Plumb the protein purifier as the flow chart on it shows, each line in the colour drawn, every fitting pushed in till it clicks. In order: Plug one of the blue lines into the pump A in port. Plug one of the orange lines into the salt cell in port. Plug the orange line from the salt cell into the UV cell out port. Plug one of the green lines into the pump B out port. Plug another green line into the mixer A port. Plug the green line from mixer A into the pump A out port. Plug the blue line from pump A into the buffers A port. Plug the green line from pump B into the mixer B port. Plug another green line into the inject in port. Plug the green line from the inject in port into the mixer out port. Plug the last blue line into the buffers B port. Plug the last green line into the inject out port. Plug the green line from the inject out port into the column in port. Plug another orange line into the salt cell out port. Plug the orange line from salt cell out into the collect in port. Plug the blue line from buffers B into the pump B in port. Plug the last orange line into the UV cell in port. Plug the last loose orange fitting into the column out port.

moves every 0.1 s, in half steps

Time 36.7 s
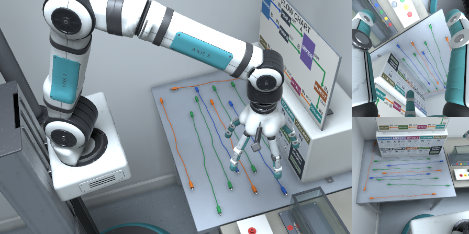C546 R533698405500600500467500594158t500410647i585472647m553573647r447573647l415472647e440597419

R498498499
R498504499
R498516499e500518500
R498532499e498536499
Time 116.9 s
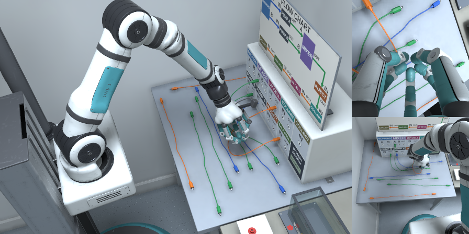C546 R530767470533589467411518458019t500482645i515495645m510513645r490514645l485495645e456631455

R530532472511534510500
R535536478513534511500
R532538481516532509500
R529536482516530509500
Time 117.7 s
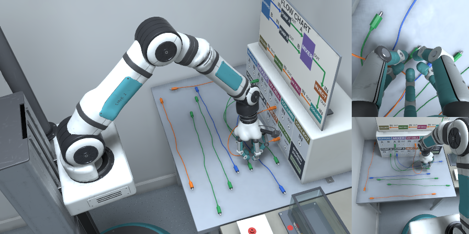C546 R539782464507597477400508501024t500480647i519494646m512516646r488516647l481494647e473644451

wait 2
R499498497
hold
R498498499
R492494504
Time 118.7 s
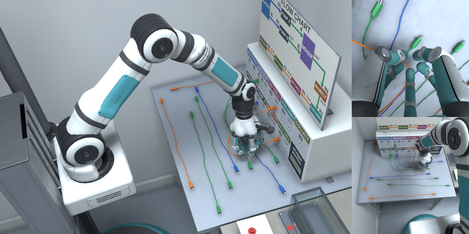C546 R535779469507597478400508503024t500480647i519494646m512516646r488516647l481494647e470641453

R484486516
R491492508
hold
hold
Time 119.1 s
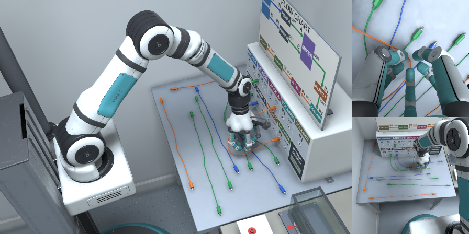C546 R533777472507597478400508503024t500480647i519494646m512516646r488516647l481494647e469640453

hold
R503506491502502501500
R508516482502504501500
R512528470502506501500
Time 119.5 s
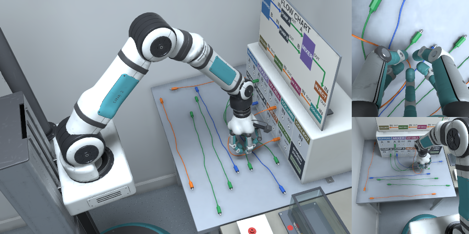C546 R534780470506598479400507505024t500480647i519494646m512516646r488516647l481494647e470641453

R516534463502508501500
R515530469500508500500
R510520476500506500500
R504520482
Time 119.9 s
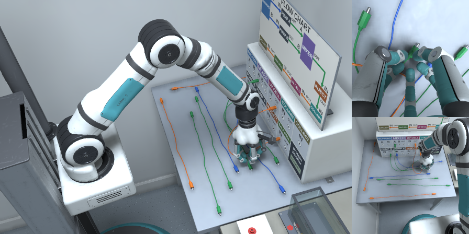C546 R537786464504598479401506510024t500480647i519494646m512516646r488516647l481494647e475646451

R503524486
R501522490
R499516496
R499510497
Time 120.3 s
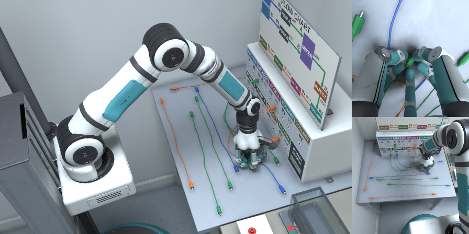C546 R537791462504598479401507510024t500480647i519494646m512516646r488516647l481494647e477648451

R499510497
R498510493
R497508489
R497508489i502500502
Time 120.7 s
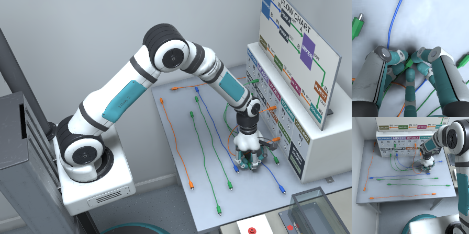C546 R538791461505598478401507510024t500480647i515494644m512516646r488516647l481494647e478649451

R499508489500500500500t500502500m499499500r501498500l501501500
R498508493488500498500t500503500i501500503m498498500r502498500l502501500
R496508499476500496500t500504498i500500501m497496498r503496498l505502498
R496502505470500494500t500506497i494502497m495493496r505494496l508503496
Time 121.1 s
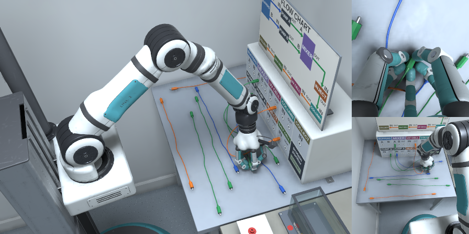C546 R538792460507594467401510509017t500483646i518494646m509513645r491513646l484495646e478651454

R495502503468500494500i493503496r504494496
R497496501475500494500t500504498i492503496m496495497r504494497l507503497
R497492501482500496500t500504499i492503496m497495498r504493497l507503497
R498490499i491503495m497495497r504493496l507503496
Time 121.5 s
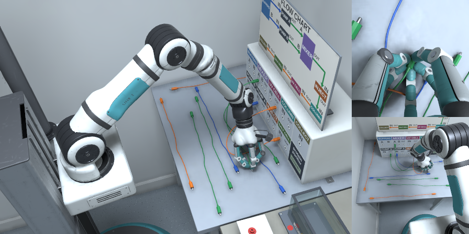C546 R538791461510587452401515507011t500487645i517494646m508510644r492512645l487495645e478655460

R498490499496500499500
R498486499496500499500t500504498m496495497r504493496l508504496
R500482500492500497500
R500472500489500496500
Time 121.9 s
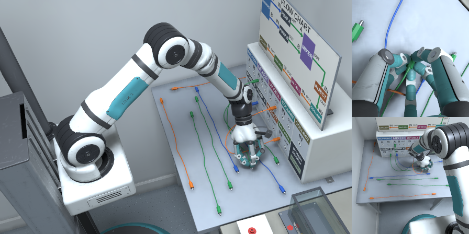C546 R538788461511585448402516506010t500487645i517494646m507510644r493512645l487495645e477655461

R497466501486500497500i490503495
R498474499490500499500r504492496
hold
hold
hold
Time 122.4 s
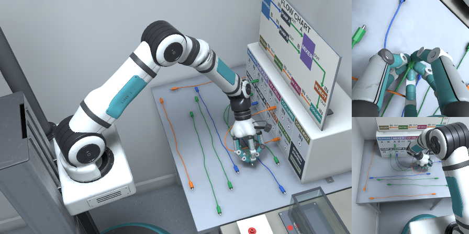C546 R538784461512581443402518505010t500487645i517494646m507510644r493512645l487495645e475654463

hold
hold
R498500499
hold
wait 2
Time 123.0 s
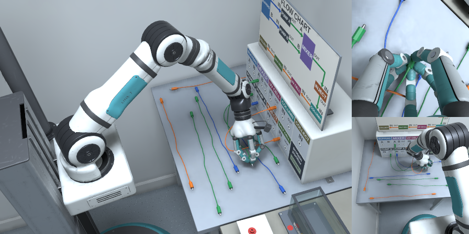C546 R537784461511581443402518505010t500487645i517494646m507510644r493512645l487495645e475654463

R497494501499496497500
R494488504496492494500
R482482509492484493500
R469480511490476492500
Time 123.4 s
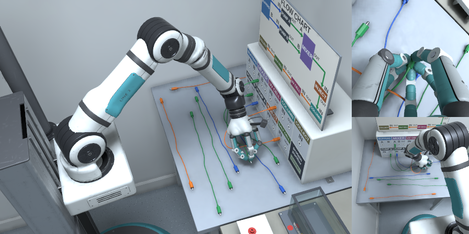C546 R535781463520578441402521495010t500487645i517494646m507510644r493512645l487495645e473652464

R455482515490470492500
R445486513487468494500
R441488514487466494500
R439488513489464496500
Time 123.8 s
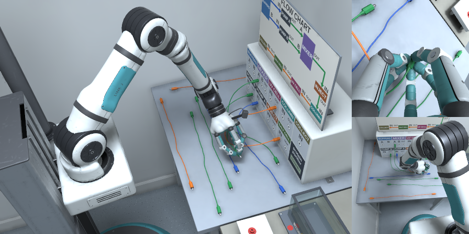C546 R524778467539571442408525469010t500487645i517494646m507510644r493512645l487495645e464646469

R437490511491464497500
R439490511492464497500
R443488513494464498500
R448488516498464499500
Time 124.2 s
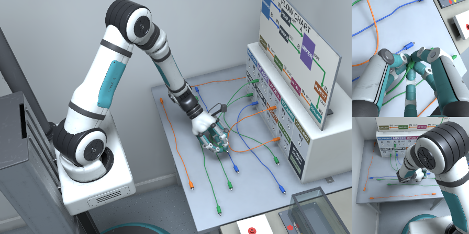C546 R512776470555567451421524443010t500487645i517494646m507510644r493512645l487495645e454640472

R472488528500464500500
R497486541504464499500
R523488558506464500500
R539488568508464501500
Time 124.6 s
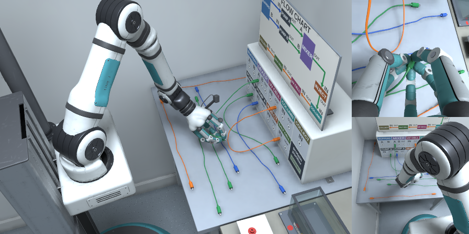C546 R512774480566568468437526427010t500487645i517494646m507510644r493512645l487495645e448636471

R542492575508464503500
R540496576506464502500
R541504573504464501500
R549510569502466501500
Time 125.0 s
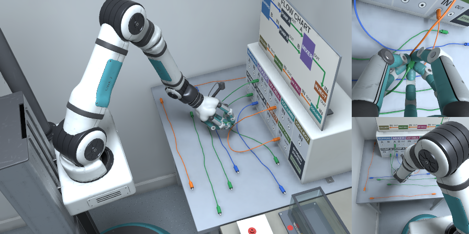C546 R523774499571570491461528412010t500487645i517494646m507510644r493512645l487495645e450637471

R559518562500466500500
R568526556499466502500
R570526551497468501500
R566522541496468501500
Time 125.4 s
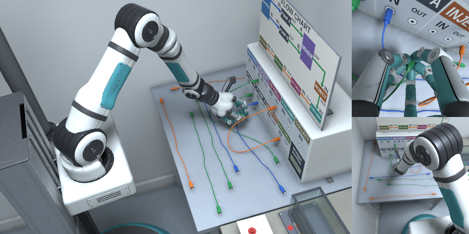C546 R537780513570571507484525405010t500487645i517494646m507510644r493512645l487495645e459645473

R559518530496470499500
R551512519496474499500
R535504509498480499500
R520500503498488499500
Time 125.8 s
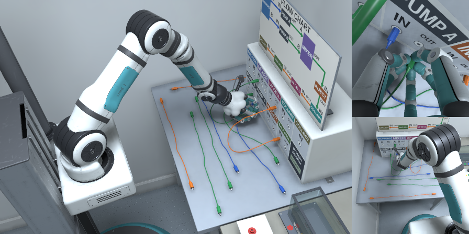C546 R547783517568571517501522403010t500487645i517494646m507510644r493512645l487495645e465650472

R508498501498494499500
R503498499500498500500
hold
hold
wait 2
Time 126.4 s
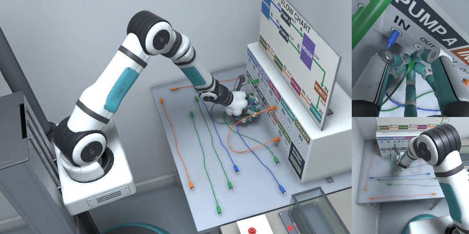C546 R548783517568571518502522402010t500487645i517494646m507510644r493512645l487495645e466650471

R505498497t500508496i485506491m493490493r508488492l514506492
R513496500501500498500t500512493i480507487m490486489r511483488l519507488
R514496503i479507487
R510498501m489486489l518507488
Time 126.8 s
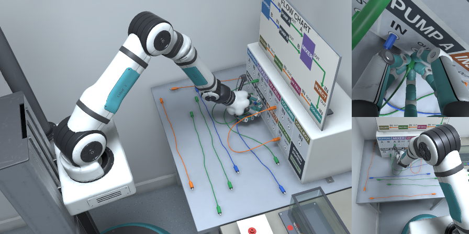C546 R550782518568571518503522402009t500488644i516494646m507509644r494511645l488495645e467651471

R508498501i479507486
R506498500501498498500
R505500497503500484500
R503502497508500469500
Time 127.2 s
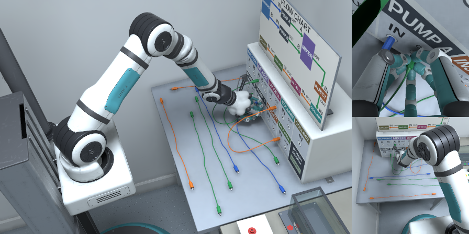C546 R551783518571568518504522403008t500488644i516494646m507509644r494511645l488495645e467652472

R500502500510500463500
R500502500511500461500
R501500498511500460500
R501504498511500461500
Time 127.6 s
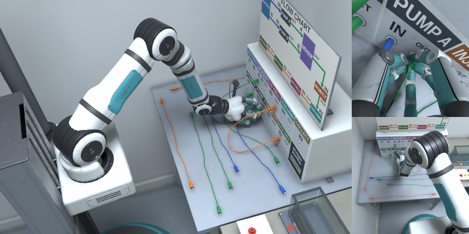C546 R551783518587544523511527404008t500488644i512496644m506509644r494510644l489495644e469661477

R500502500511500461500
R502500501510500463500
R504496499508500475500
R508492501
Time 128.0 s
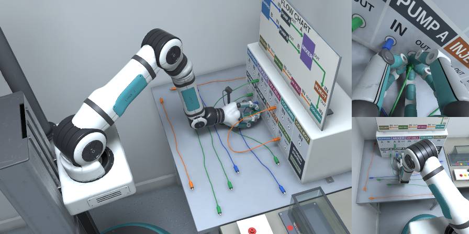C546 R551784518594522525517530406008t500488644i512496643m506510644r494510644l489495644e471672482

hold
Ri485505490r510485488
hold
hold
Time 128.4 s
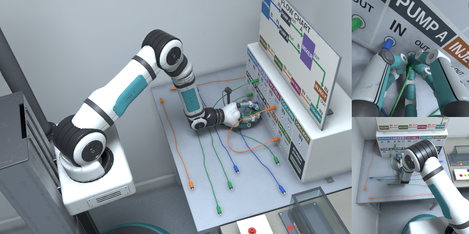C546 R551784518594522525518530406007t500488644i511496643m506510644r494510644l489495644e471673482

R506494500t500519487i475508480m485477479r516476478l527511478
R504494499501498496500t500526479i467511468m480471467r521470466l535513466
R506494500t500527479i466511468m479470467r521469466
R508496501m479470467r521469466l535513466
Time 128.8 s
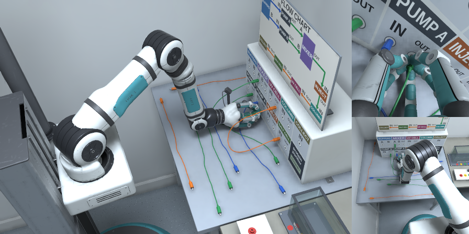C546 R551784518594521526519530407006t500489644i511496643m506509643r494510644l490495643e472673482

R510496501
R514496503t500526479
R518496504501500498500
R520496503
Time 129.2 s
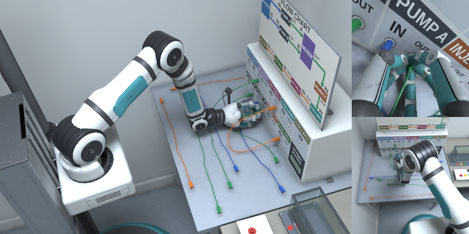C546 R552784518594520526519530407006t500489644i511497643m505509643r494510644l490495643e472674482

R522498503
R525498506
hold
R520500504
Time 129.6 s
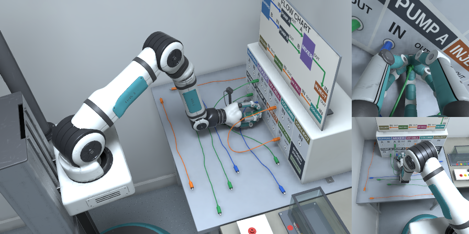C546 R553784519595520526519530407006t500489643i511497643m506509643r494510643l490495643e473674482

hold
hold
R510498501
R503498499t500525480m480471468r521470467l534513467
R501498498t500518487i475508479m485478479r516477478l526510478
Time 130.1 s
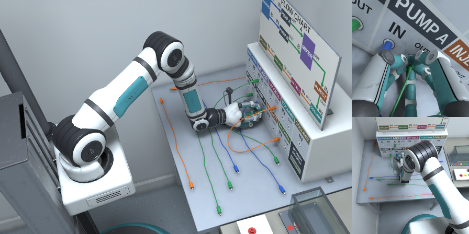C546 R553784519595520526519530407006t500489644i511497643m506509643r494510643l490495643e472674482

R501498498t500502497i494502495m497494495r503493494l507504494
R501498498t500490503i509497503m506507503r494507503l491498503
R499498497t500489503i511496503m508510503r492509503l488498503
Rt500488504i511496504m508510504r491510504l487498504
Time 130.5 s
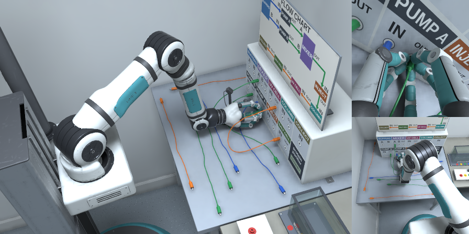C546 R553784518595520526519530407019t500481645i517495645m510514645r491514645l484494645e472674482

R495496496t500495501i506498502m505506502r495506502l490498503
R491496495t500499500i502500501m501501501r499501501l493499502
R487498494i499501500r501499500
R483498494t500501500m499499500l498500500
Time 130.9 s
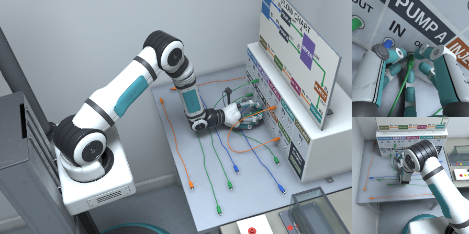C546 R551784518595520526519530407031t500477647i522493647m514519647r486519647l474492648e472674482

R479496493i499500500l500500499
R483494494499500504500l501500500
R489492496497500509500l502500500
R489488494494502517500l502500500
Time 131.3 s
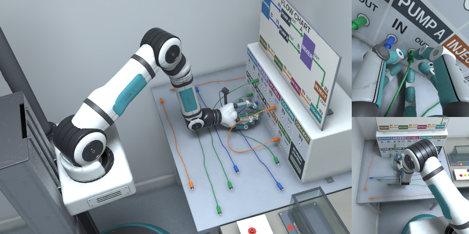C546 R548783517594523526518530406029t500477647i521493647m513518647r487518647l475492647e470670482

R484486492492502525500l503500499
R480480491492502531500
R475478487491502533500l502501499
R468476475490506530500
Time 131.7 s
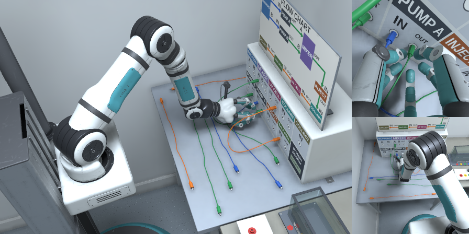C546 R544780515587544522511527404029t500477647i521493647m513518647r487518647l478493647e465656478

R465472459489512526500
R459466440489520522500
R452464423488524517500
R450464416489528515500
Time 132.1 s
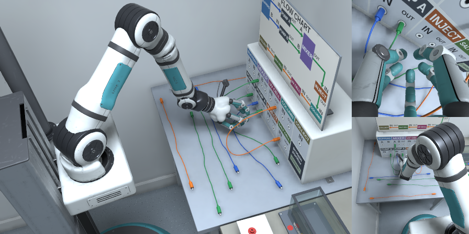C546 R534774503580559507494519402029t500477647i521493647m513518647r487518647l478493646e458642471

R454464411489530513500
R464470412491532514500
R478476413494534513500
R496486417496536511500
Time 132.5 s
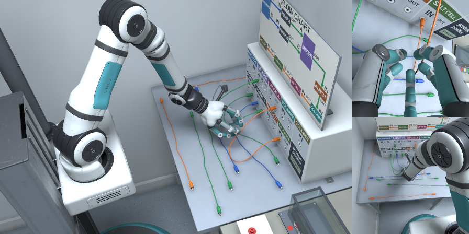C546 R526768484573567486470512405029t500477647i521493647m513518647r487518647l478493646e452633463

R510492419499536510500
R517496423503536511500
R521496425503536511500
R522498427505536510500
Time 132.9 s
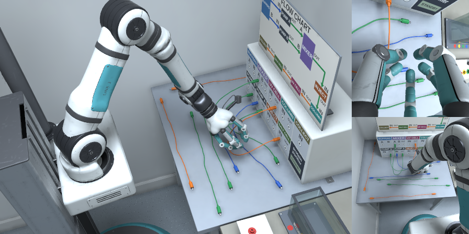C546 R529768467560573468445509417029t500477647i521493647m513518647r487518647l478493646e455631457

R521500431508536509500t500502500i498501500m499498500r501498500l501500500
R525502437508536507500t500502499i497501499m498497499r502497499l502500499
R532506443510534508500t500508496i489504494m493490494r507490494l510503495
R540510450512534508500t500501500i499500500m499499500r501499500l502500501
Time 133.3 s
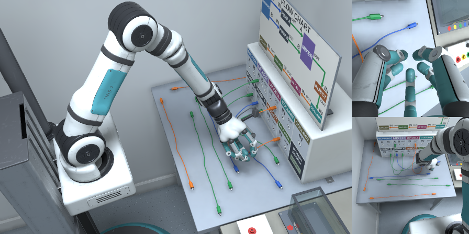C546 R535769453545579459425510435022t500480645i518494645m511515645r489515645l481494645e460632451

R545514454514534509500t500504499i495502498m497496498r503496498l505501498
R546518456516532508500t500507497i490503495m494492495r506492495l509503495
R546518458518530504500t500499501i501500501m501501501r499501501l500500501
R547516459520530504500t500496502i506498503m504505503r496505503l495499503
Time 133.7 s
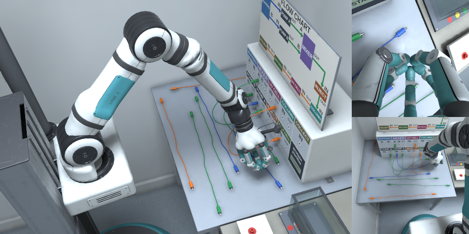C546 R545773443530586460410512457009t500486644i511496642m507509643r493509643l488496642e469637446

R547516459522530505500r495507504
R545520466522528503500
R541522478523526501500
R534522494525522502500
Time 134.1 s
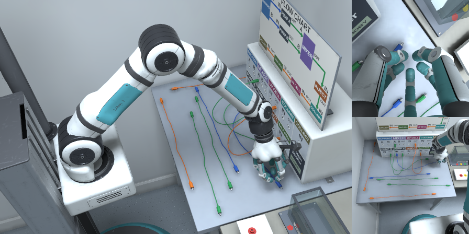C546 R553777437521592468404513477023t500481646i518494646m512515646r488515646l482494646e477643439

R525520506524516504500
R516514509518510502500
R508510509510506501500
R503504505506504500500
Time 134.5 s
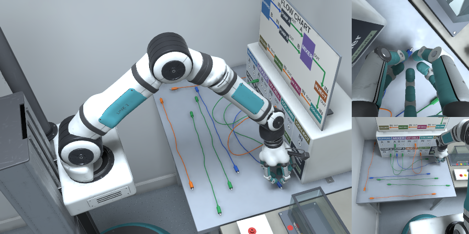C546 R559782439515597481401514491023t500480646i518494646m512516646r488516647l481494646e480647437

R499500502
R498498499500500500500
hold
hold
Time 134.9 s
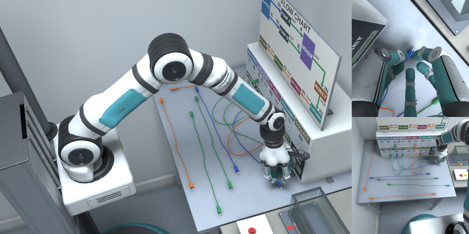C546 R559782440515597482401514492023t500480646i518494646m512516646r488516647l481494646e481647437

R494498504500498500500
R490498511
R487498519500498500500
R486498523500496500500
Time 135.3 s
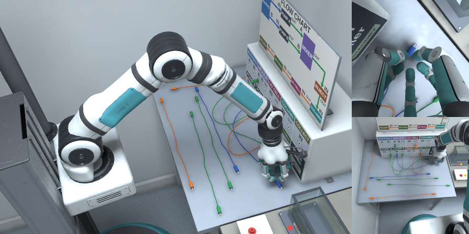C546 R558782441515597482401514491023t500480646i518494646m512516646r488516647l481494646e480646438

R487498519
R491500514500498500500
R493500508
hold
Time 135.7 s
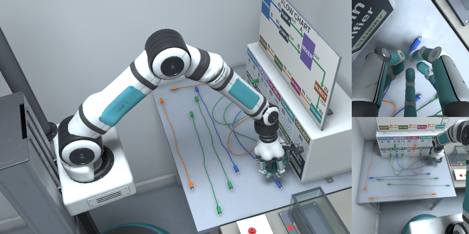C546 R555782446516597482402514488023t500480646i518494646m512516646r488516647l481494646e479646440

hold
hold
R509510484504500501500
R518524472506502502500
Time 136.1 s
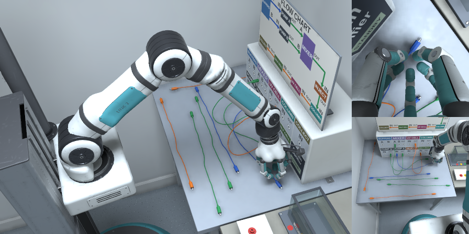C546 R557784444515597483402513489023t500480646i518494646m512516646r488516647l481494646e480647439

R515532473
R510528482
R503522492
R501514496
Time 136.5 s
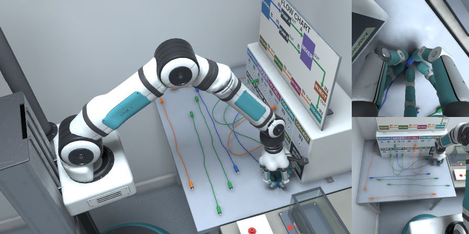C546 R559790441514598484401513490023t500480646i518494646m512516646r488516647l481494646e484652438

R501510498
R499508497
R499508496
R501508492i502499502
